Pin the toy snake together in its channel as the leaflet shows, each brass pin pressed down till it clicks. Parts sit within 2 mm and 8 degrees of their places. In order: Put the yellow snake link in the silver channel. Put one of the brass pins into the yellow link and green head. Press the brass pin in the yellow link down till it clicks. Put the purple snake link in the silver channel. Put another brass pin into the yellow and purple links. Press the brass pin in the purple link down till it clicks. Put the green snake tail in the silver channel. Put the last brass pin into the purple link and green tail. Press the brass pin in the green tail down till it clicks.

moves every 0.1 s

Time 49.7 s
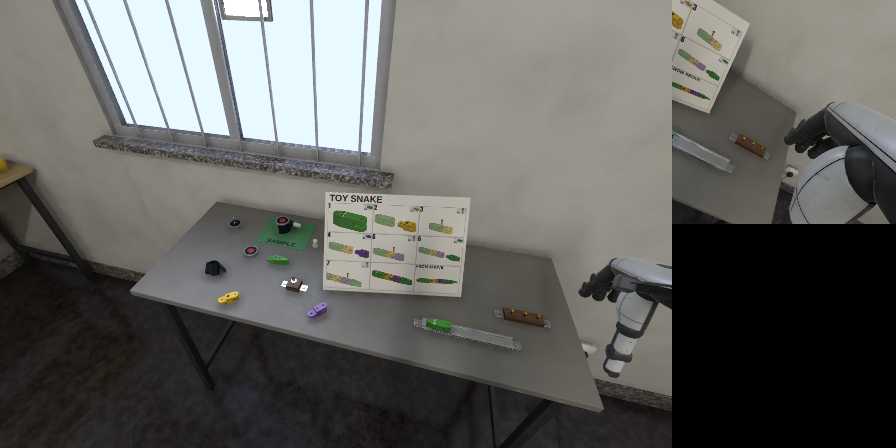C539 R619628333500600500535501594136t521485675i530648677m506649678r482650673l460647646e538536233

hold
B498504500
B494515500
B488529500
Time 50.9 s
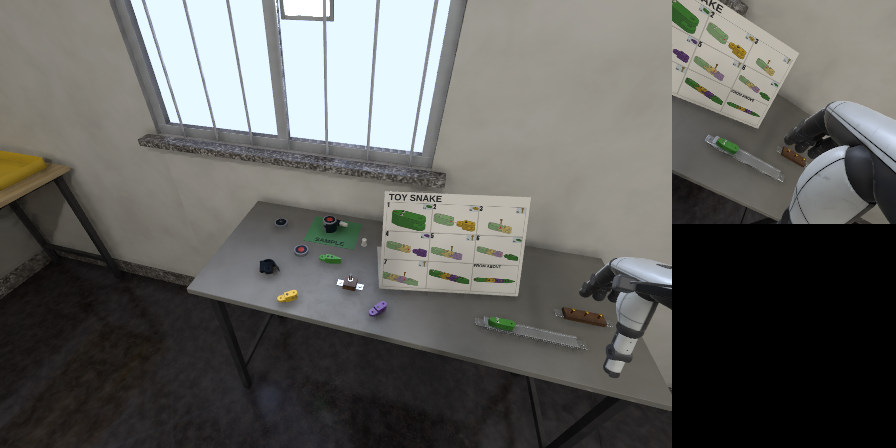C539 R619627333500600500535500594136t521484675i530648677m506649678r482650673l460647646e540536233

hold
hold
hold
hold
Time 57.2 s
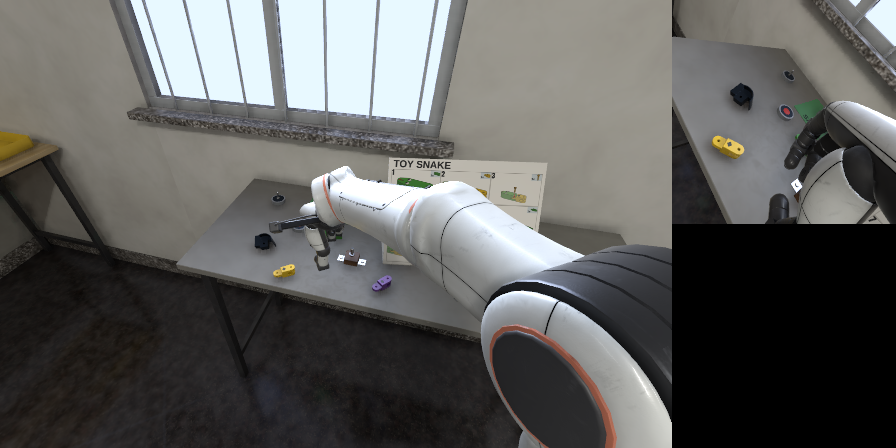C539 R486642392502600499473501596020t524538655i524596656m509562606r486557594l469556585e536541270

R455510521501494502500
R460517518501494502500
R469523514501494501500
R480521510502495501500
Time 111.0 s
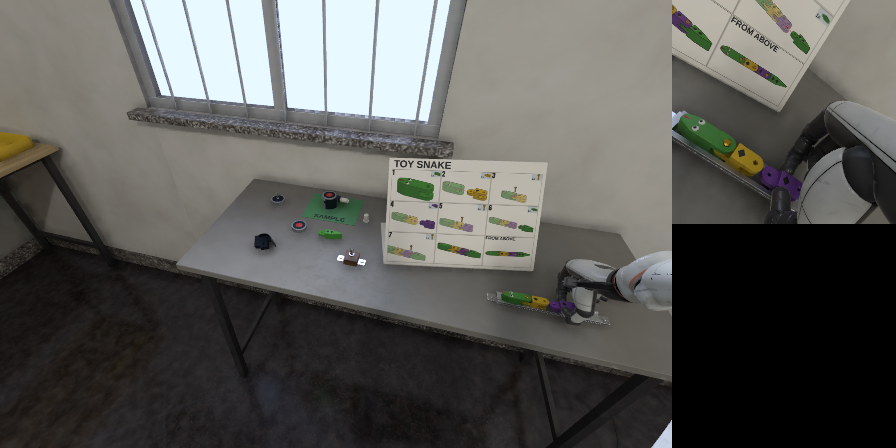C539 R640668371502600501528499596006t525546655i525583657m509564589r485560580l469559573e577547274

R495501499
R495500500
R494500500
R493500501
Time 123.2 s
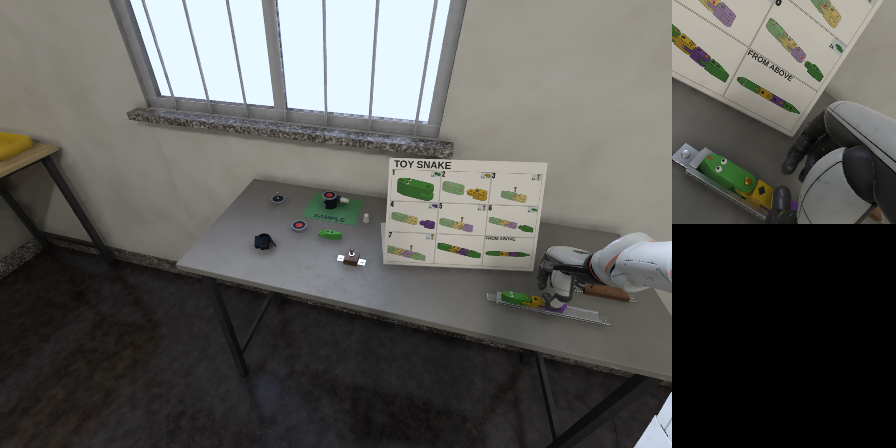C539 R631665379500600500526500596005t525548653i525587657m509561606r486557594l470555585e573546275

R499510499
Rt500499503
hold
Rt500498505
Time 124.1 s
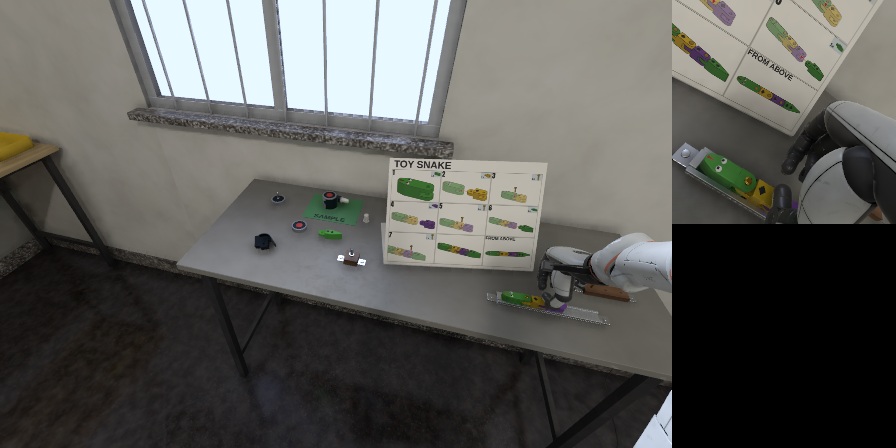C539 R631665379500600500526500596003t524549653i525587657m509561606r486557594l470555585e573546275

R499506499t499490505i499503499
R499495499t499482506i499509499
R497482499t499480506
R489468500t499484504
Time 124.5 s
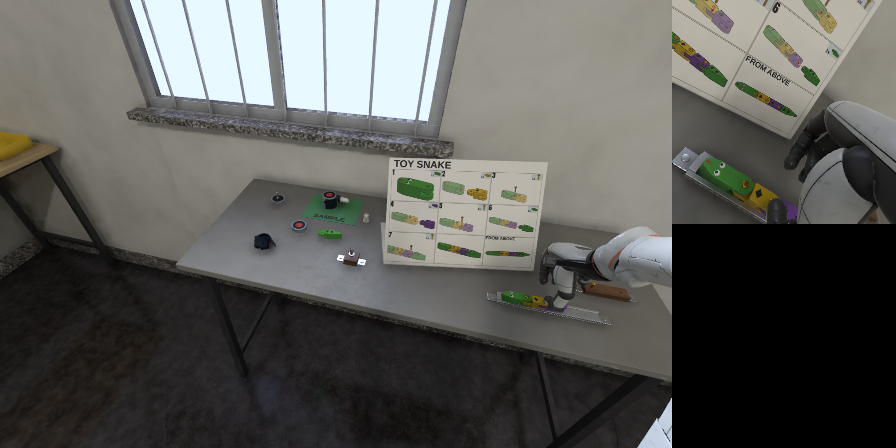C539 R630660378500600500526500596026t523531659i524595656m509561606r486557594l470555585e572545273

R479461503t500501497
R465469506500499499500t501507495
R453480508
R446490509t500504498
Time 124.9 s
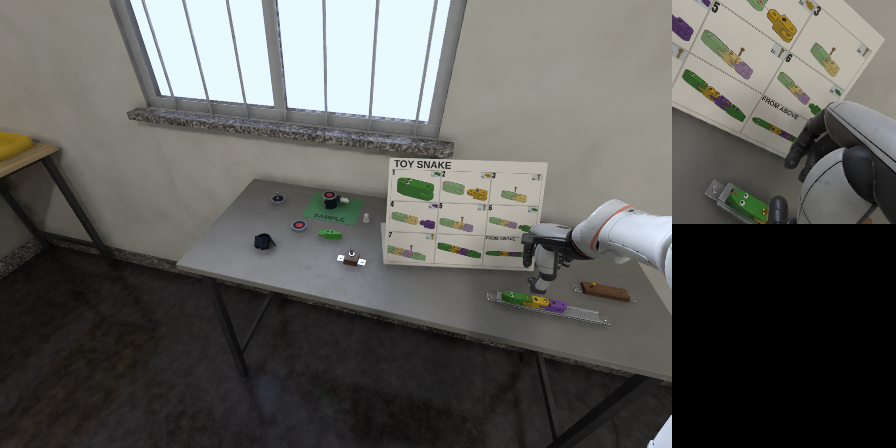C539 R613648381501600500526499597021t524536655i524596656m509561606r486557594l470555585e563541267

R444495510500499501500
R445498509t500501500
R445499508
R446499507500499501500
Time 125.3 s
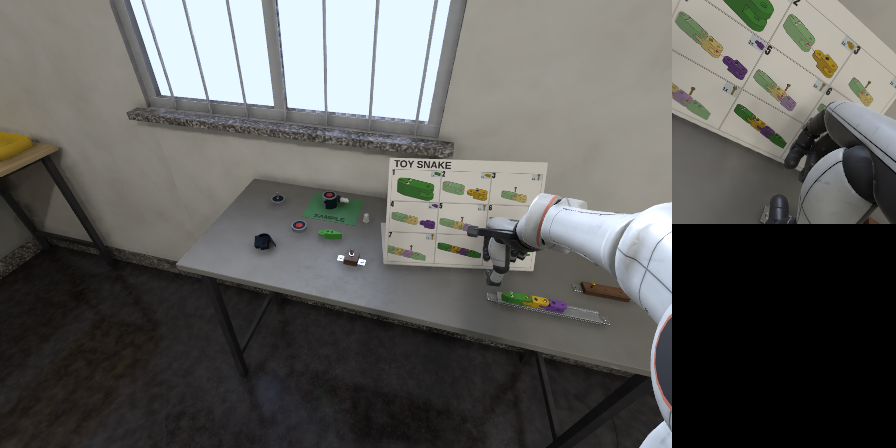C539 R590648385501600500525500597020t524537655i524596656m509561606r486557594l470555585e556539264

R444500507
R445500507500499501500
R444499507
R445499507500499501500
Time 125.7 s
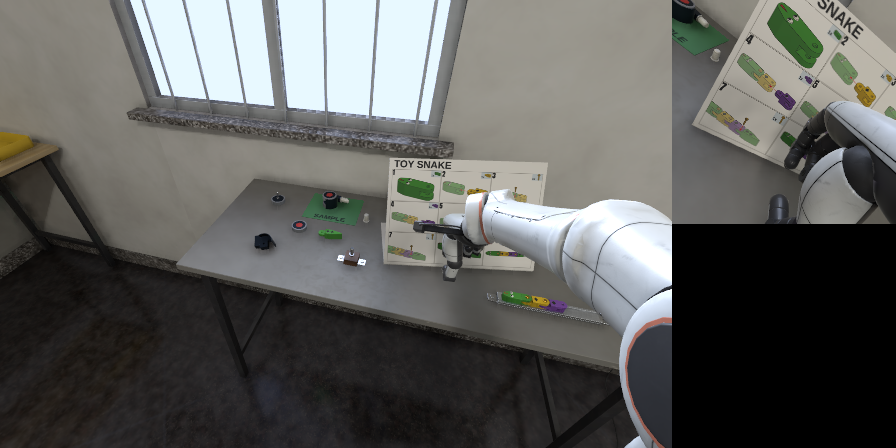C539 R566648389501600500524500597020t524537655i524596656m509561606r486557594l470555585e551538263

R446500508
R445500511500499501500
R446500513
R447499515500499501500
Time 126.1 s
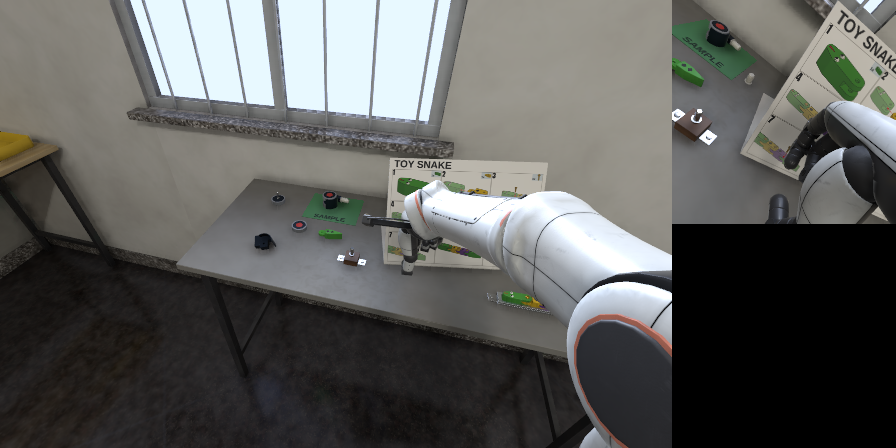C539 R542648394501600500523500597020t524537655i524596656m509561606r486557594l470555585e546539266

R449500518
R452499522
R452499526
R454499530
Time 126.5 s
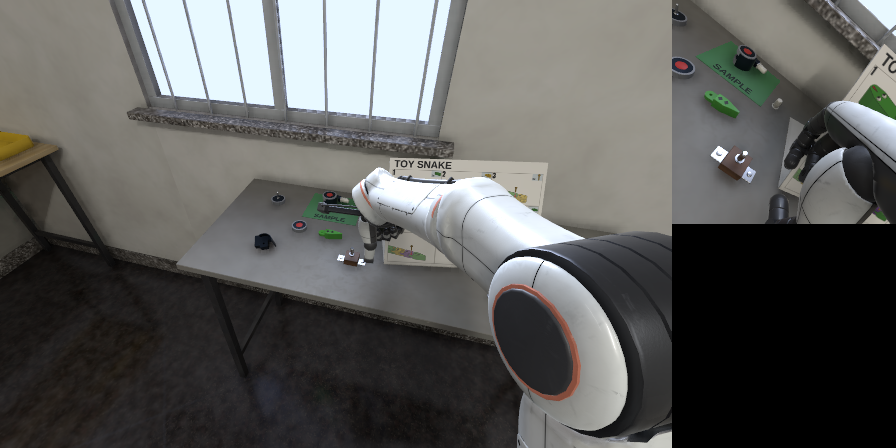C539 R521648404501600499523501597020t524537655i524596656m509561606r486557594l470555585e540543276

R458500534501499501500
R461500538
R465501539
R467504542
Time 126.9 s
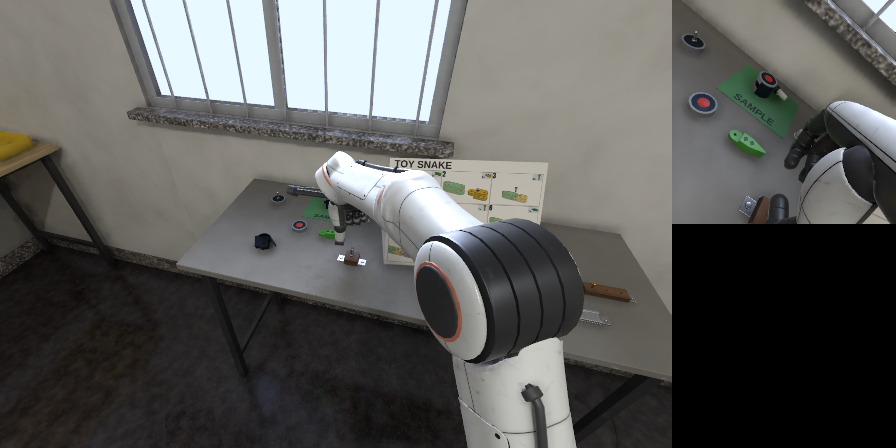C539 R504649421501600499522501597020t524537655i524596656m509561606r486557594l470555585e532553292

R472510541
R479520537
R486527530502501501500
R492524520
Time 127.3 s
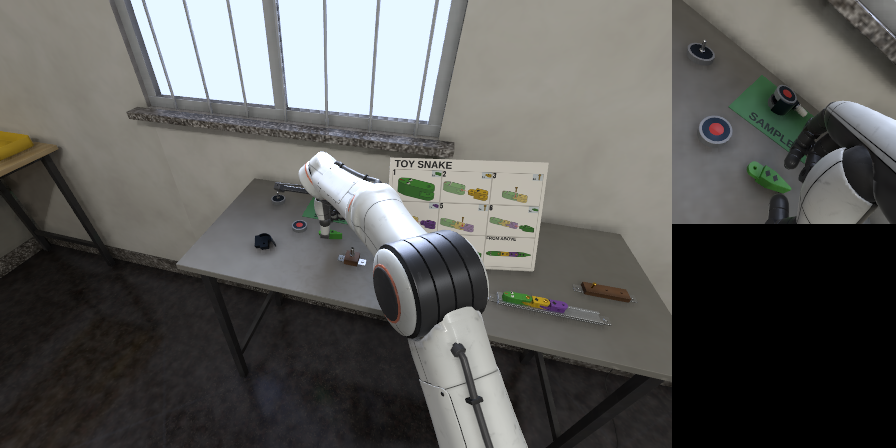C539 R495659436501600498523502597020t524537655i524596656m509561606r486557594l470555585e525569306

R496516513
R499506505
hold
hold
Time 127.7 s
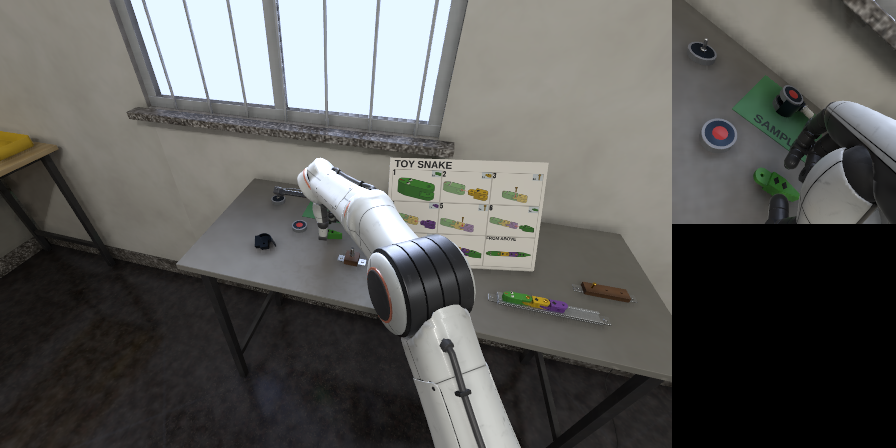C539 R494662438500600500523500597020t524537655i524596656m509561606r486557594l470555585e524573310

hold
hold
R502498500
hold
R502498499
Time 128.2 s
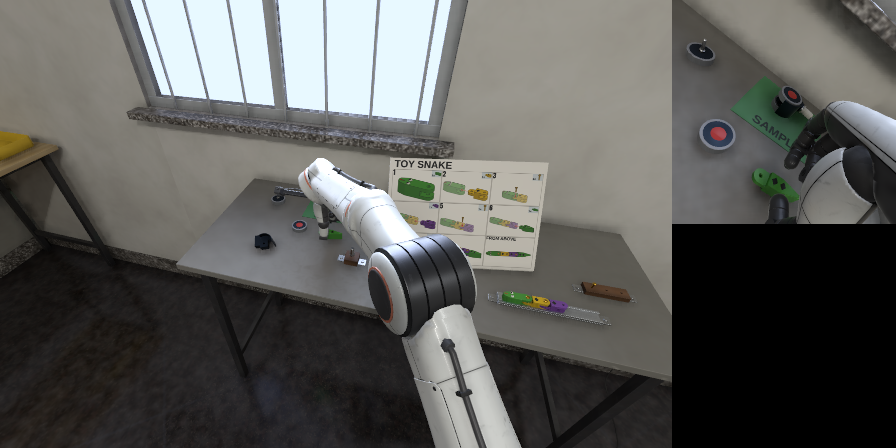C539 R494662439500600500523500597020t524537655i524596656m509561606r486557594l470555585e524573309

hold
hold
R500499499
R501503501
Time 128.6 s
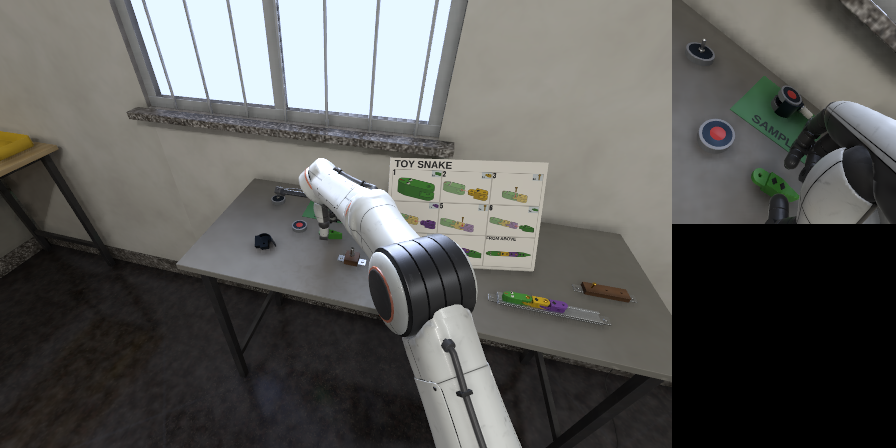C539 R494662439500600500523500597020t524537655i524596656m509561606r486557594l470555585e524573309

R502507503
R503512504
R503515504
R502514502
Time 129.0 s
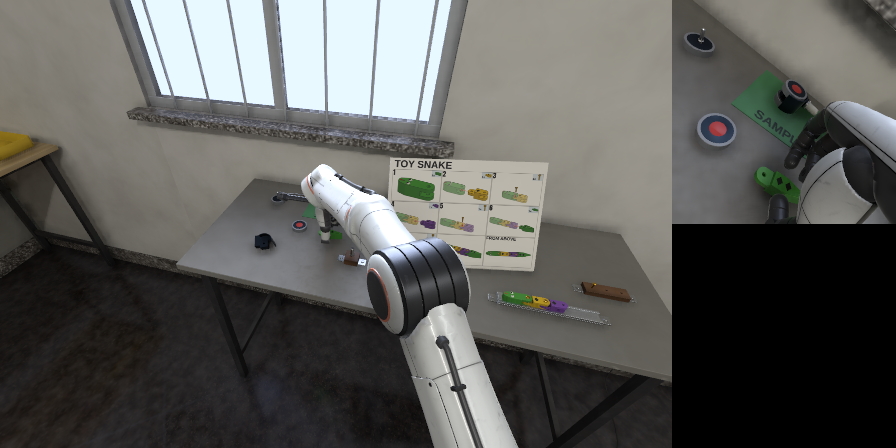C539 R495668441500600500523500597020t524537655i524596656m509561606r486557594l470555585e524576312

R501509500
R500504499
hold
hold
Rt500502500i500498501
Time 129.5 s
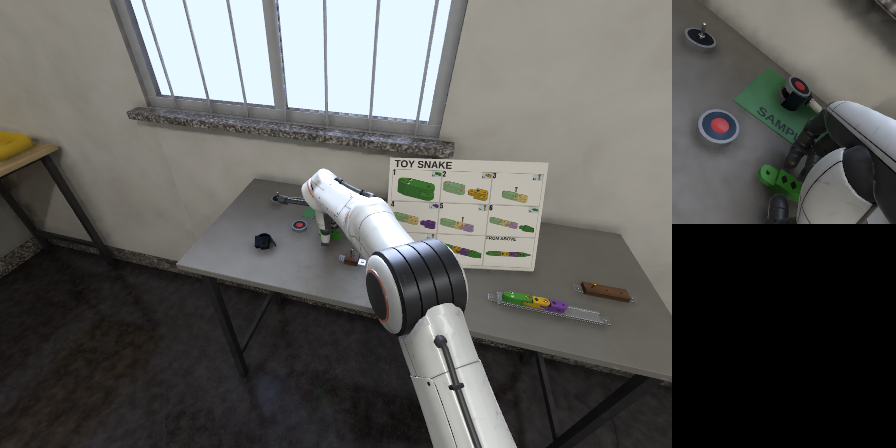C539 R495670441500600500523500597020t524537655i524596656m509561606r486557594l470555585e524577312

Rt500505500i500496501
Ri500495500
Ri500494500
Rt500502500i500494500
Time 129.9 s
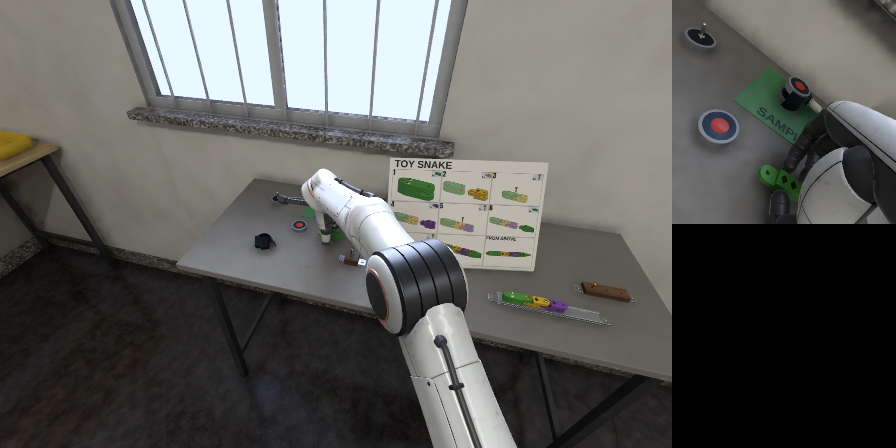C539 R495670441500600500523500597012t524542655i525590657m509561605r486557594l470555585e524577312

Ri501495500
Rt500502500i501494500
Rt500503500i501494500
Rt500504500i500494500
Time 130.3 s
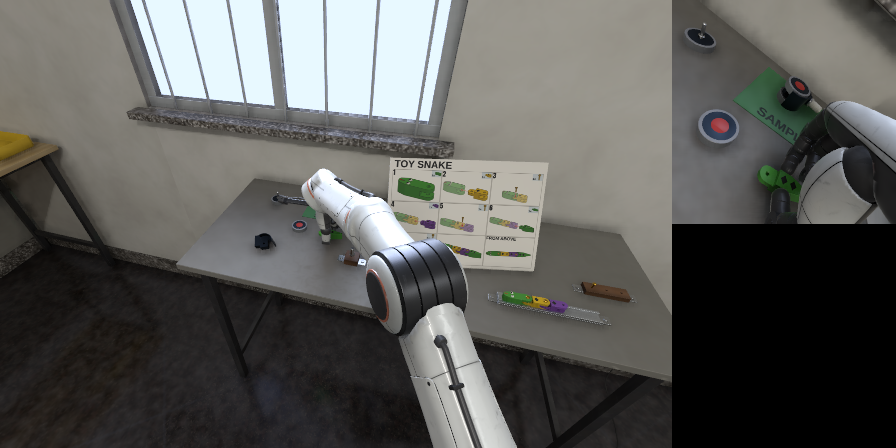C539 R495670441500600500523500597007t524544655i526584658m509561605r486557594l470555585e524577312

Rt500501499i500498498
Rt501503498i501496497m500501498r500500497l500500498
Rt501506497i501494496m500499495r500500496l501500496
Rt501507497i501493497m500500495r500500496
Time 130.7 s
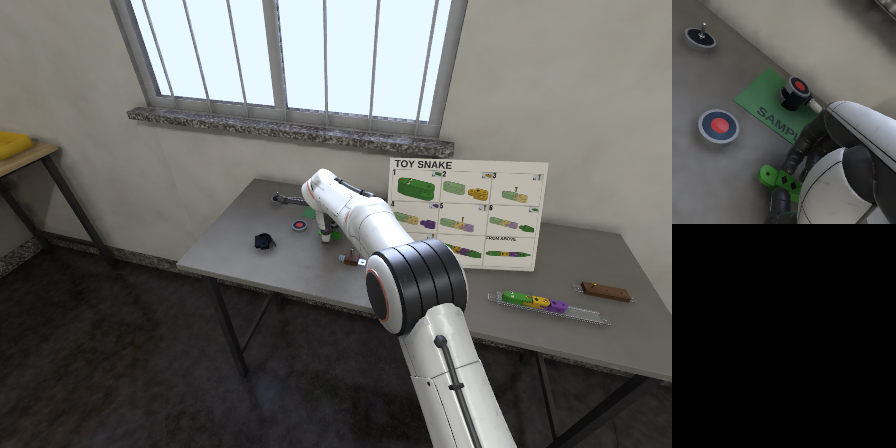C539 R495670441500600500523500597005t524545654i526583656m509561602r486557591l470556582e524577312

Rt501508497i501492497m500500495r500500496l501501496
Rm500500495r500500496l501501496
Rm500500496r500501496
Rm500500496r500501496l500501497
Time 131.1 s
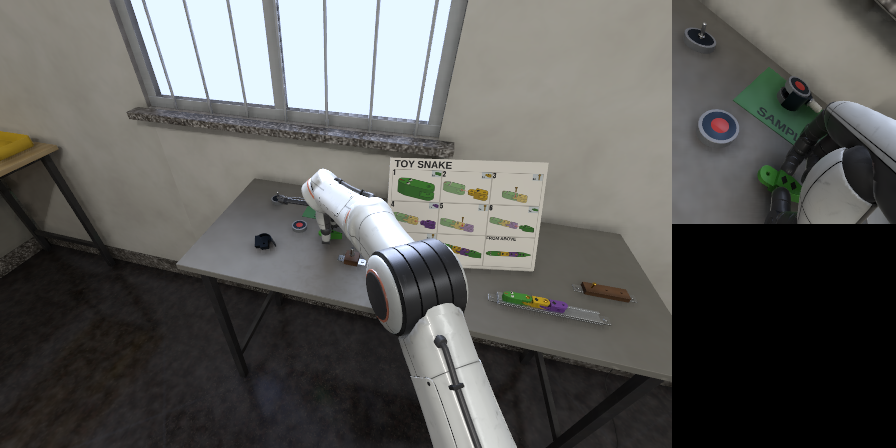C539 R495670441500600500523500597005t524545654i526582657m509561596r486557586l470557577e524577312

Rm500500496r500501496l500501497
Rm500500496r499501496l500501497
Rm500501496l500501497
Rr499502498
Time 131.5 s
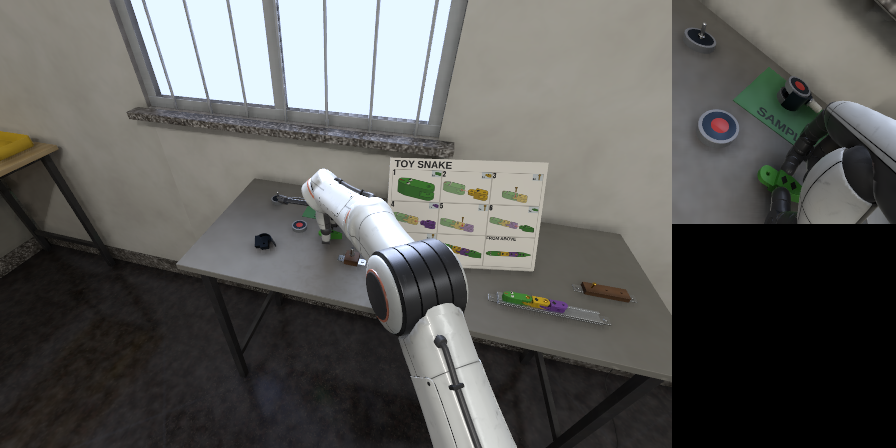C539 R495670441500600500523500597005t524545654i526582657m509562590r486558581l469558573e524577312

Rm500502498r500502498l500501498
hold
Rr500502499
hold
R500494498
R500486498
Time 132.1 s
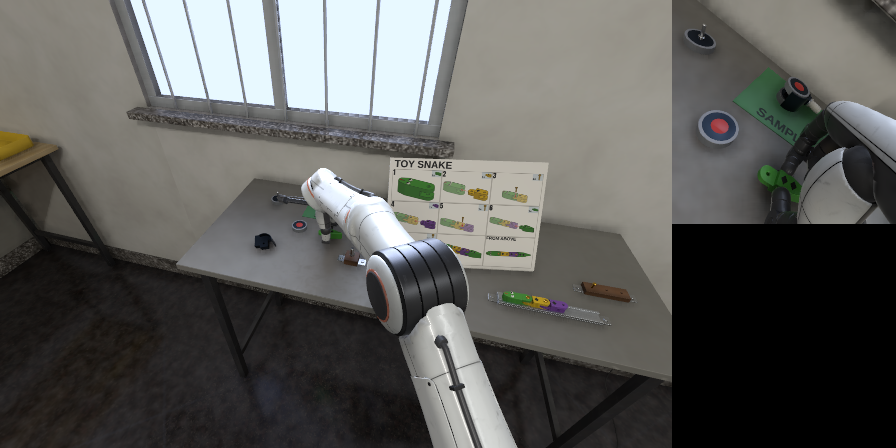C539 R495668441500600500523500597006t524545654i525582657m509564589r486561580l469559572e524577312

R498474494
R495464486499500500500
R492459475
R493462464498501500500
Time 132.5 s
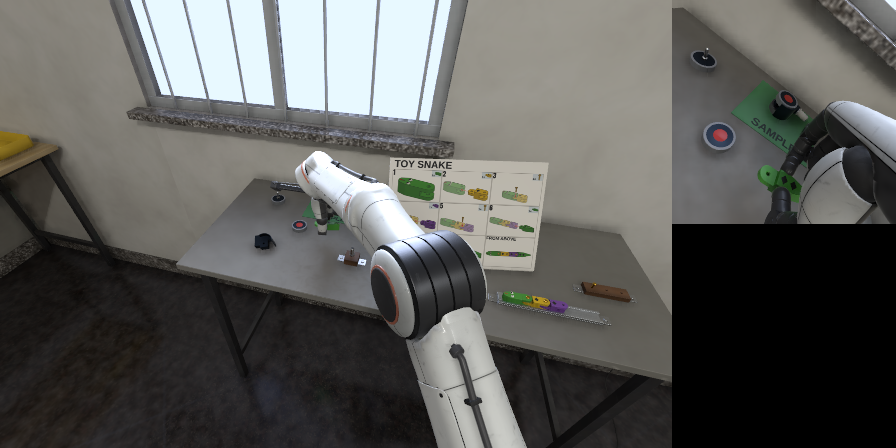C539 R492654433500600500523500597006t524545654i525582657m509564589r486561580l469559572e525568306

R499471455
R507482449498501500500
R517492448497501500500
R528497452497501500500
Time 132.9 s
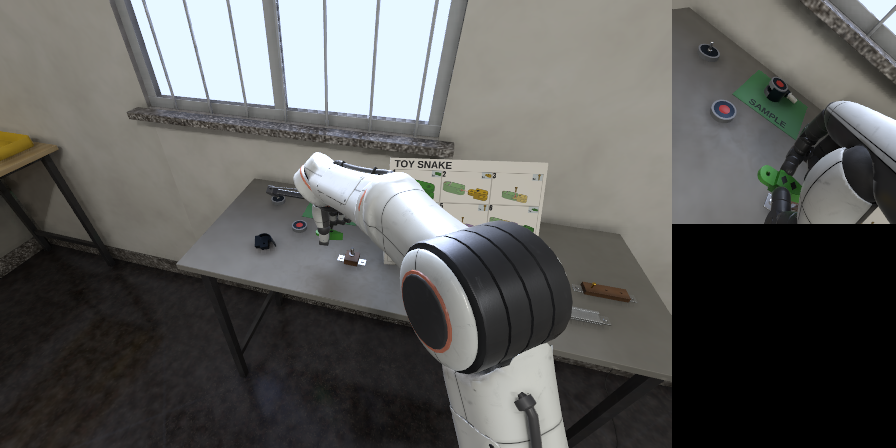C539 R497647413500600498525502597006t524545654i526582657m509564589r486561580l469559572e529552290

R539500459497501500500
R547500466496501500500
R550500474
R553500480497501500500
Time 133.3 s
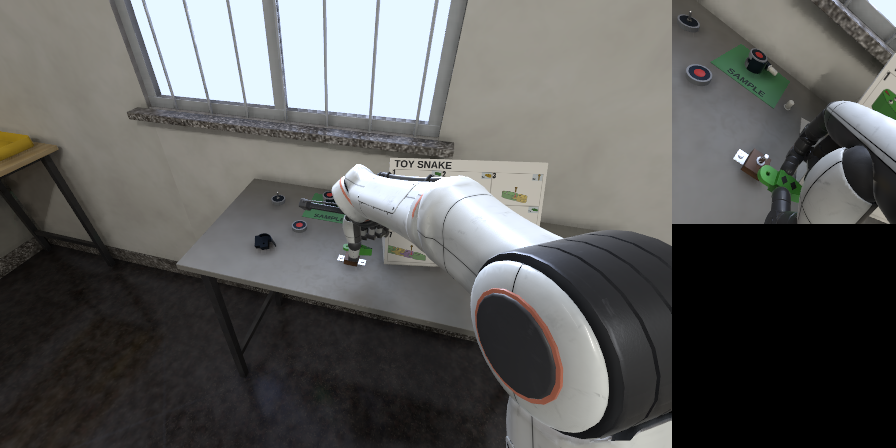C539 R516647399499600496526504597006t524545654i525582657m509564589r486561580l469559572e537543277

R555500484
R556499487
R555499489498500499500
R556499489
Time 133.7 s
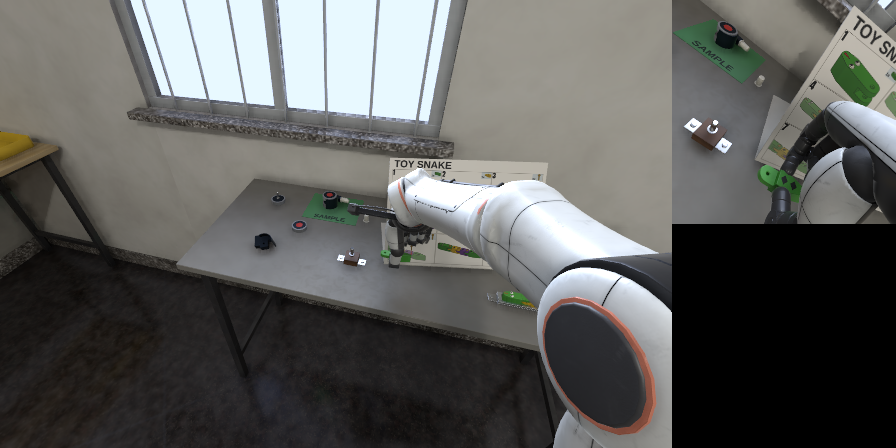C539 R540647394499600493526507596006t524545654i525582657m509564589r486561580l469559572e544540270

R555500490499501500500
R557499490499501500500
R556499489
R556499488499500499500
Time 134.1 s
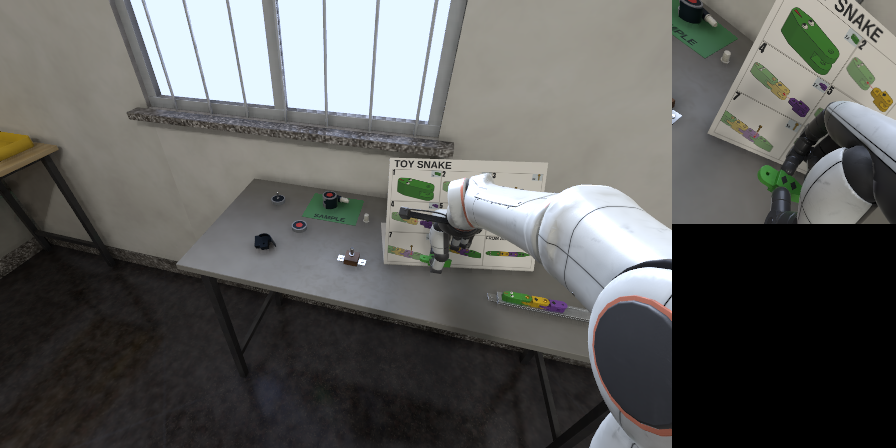C539 R565648390498600492526508596006t524545654i525582657m509564589r486561580l469559572e550539267

R554499487498500499500
R554499487
R555499485
R555499483499501499500
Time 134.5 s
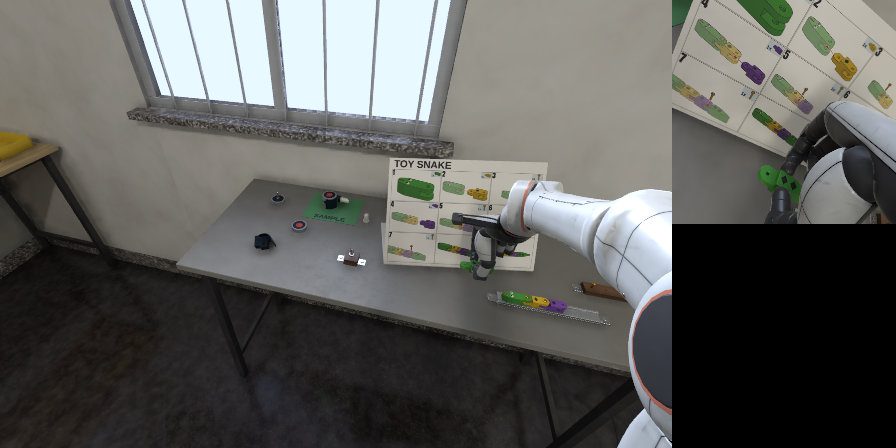C539 R588648384498600491526510596006t524545654i525582657m509564589r486561580l469559572e555539267

R553499483
R554500482498500499500
R554500482
R554500482
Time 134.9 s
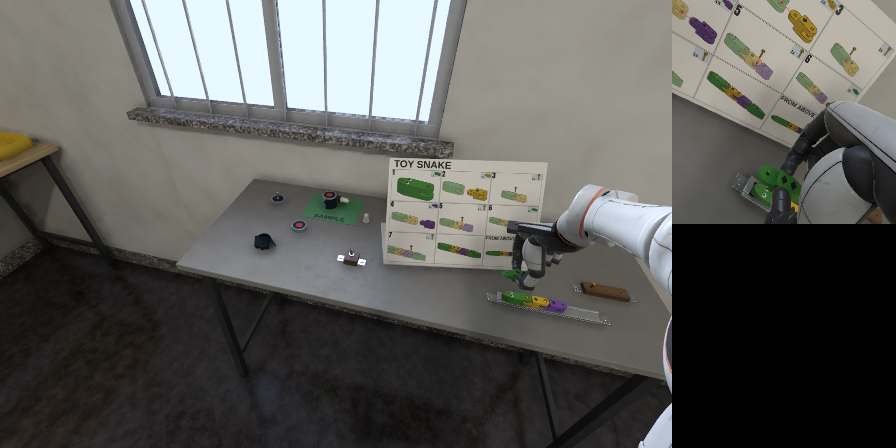C539 R611648377498599489526511596006t524545654i525582657m509564589r486561580l469559572e561540267

R554500483499501500500
R553503485498501500500
R553507487
R551513488499500499500
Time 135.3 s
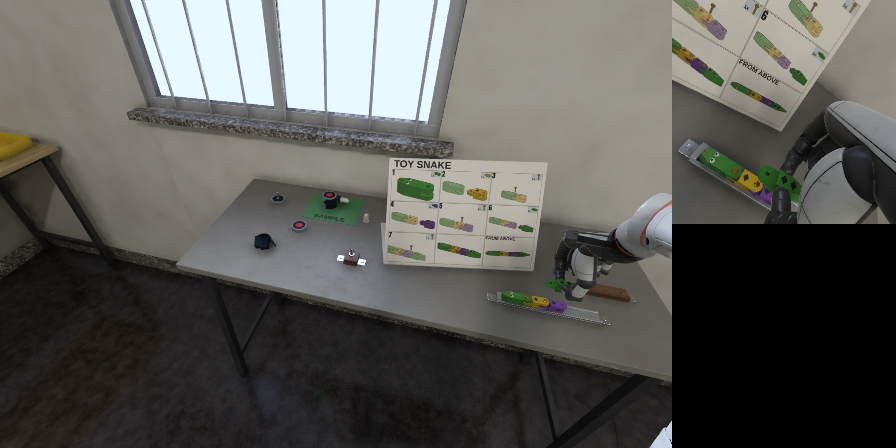C539 R635650371497599487526513596006t524545654i525582657m509564589r486561580l469559572e570544271

R546521490499500499500
R538529493499501499500
R529529495499501499500
R519521497
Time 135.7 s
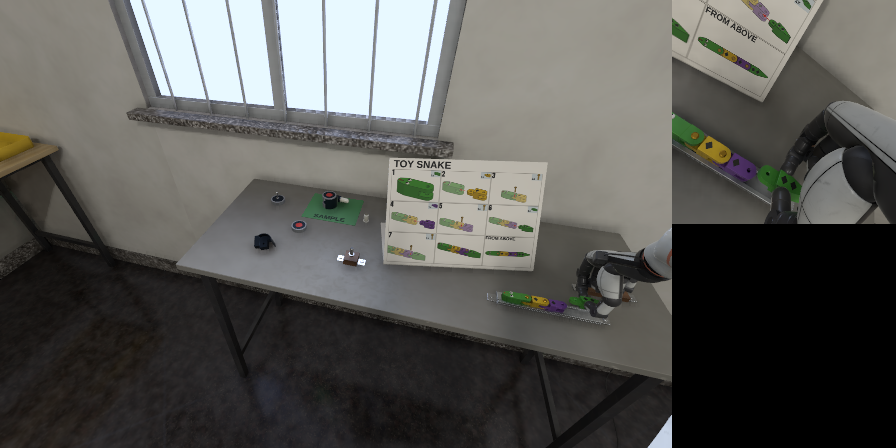C539 R650662368497599485527515595006t524546654i525582657m509564589r486561580l469559572e581550276

R510511497
R503504499
hold
hold
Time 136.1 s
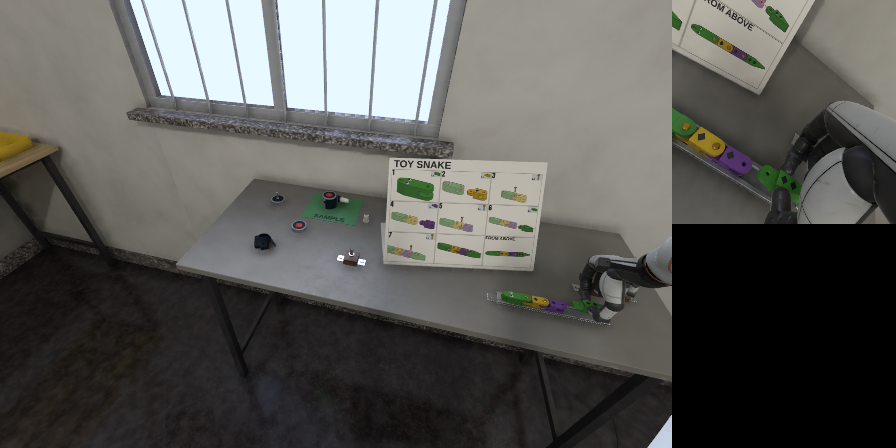C539 R652664368497599485527515595006t524546654i525582657m509564589r486561580l469559572e583552278

R499499500500500499500
hold
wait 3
R499499500
hold
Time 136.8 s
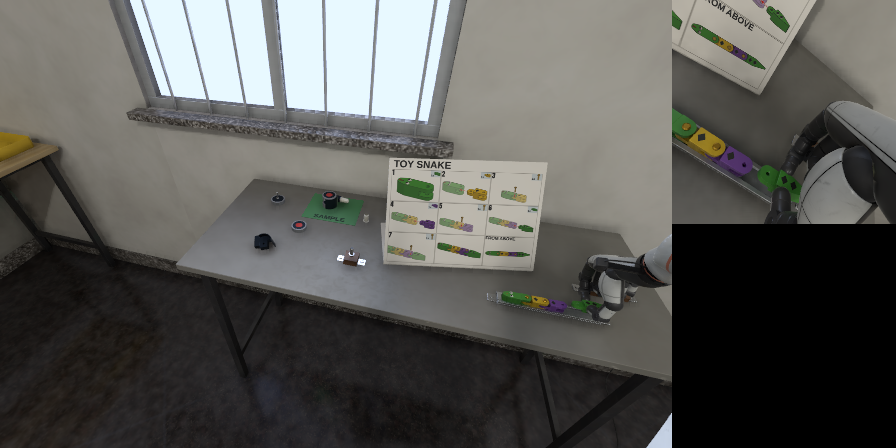C539 R652664368498599485527515595006t524546654i525582657m509564589r486561580l469559572e583552278

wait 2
R499500499
R498502499
R497504498
R497504498
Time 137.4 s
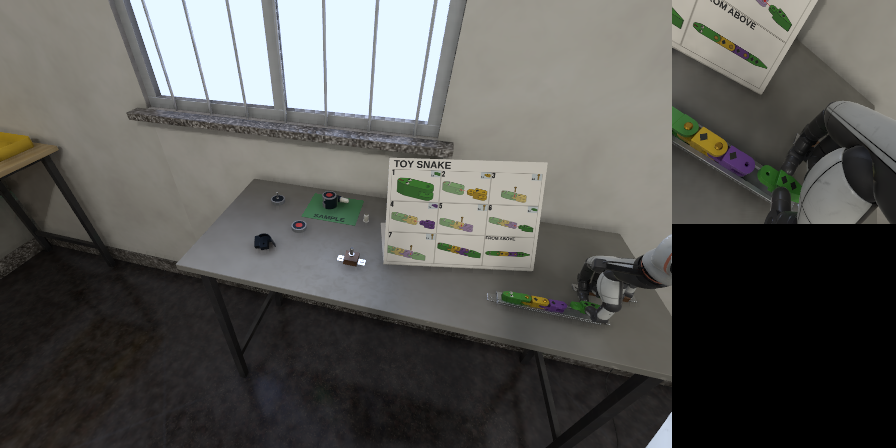C539 R651665368498599485527515595006t524546654i525582657m509564589r486561580l469559572e583552278

R498504499501500499500t500507498
R499504500
R500502502
R500500503501500500500
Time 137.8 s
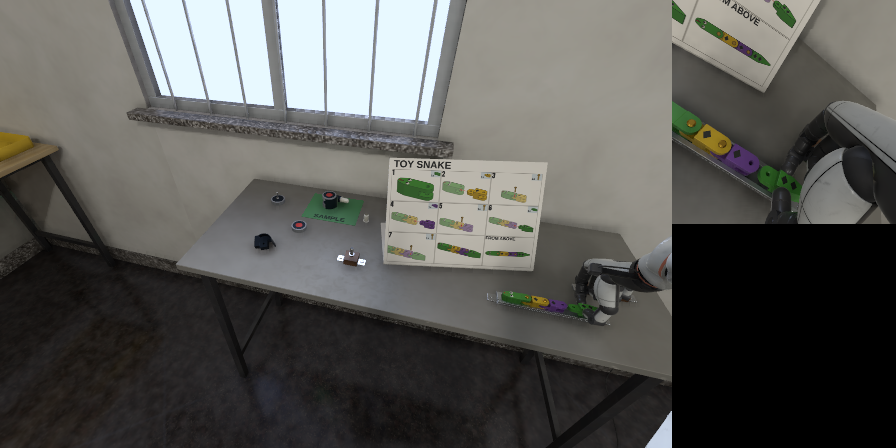C539 R651667368499599486527514595006t524545654i525582657m509564589r486561580l469559572e583552278

R499499501504500499500
R499500498507500498500
R499501497510500498500
R498502497510500498500
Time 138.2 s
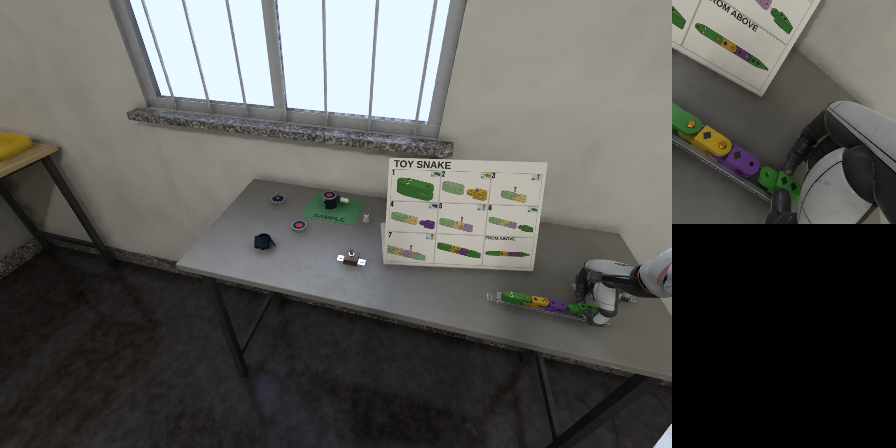C539 R651667369500600493527506596007t524545654i526582657m509564589r486561580l469559572e582550275

R498502497507500498500
R497502497504500499500
R496501498
R495500500
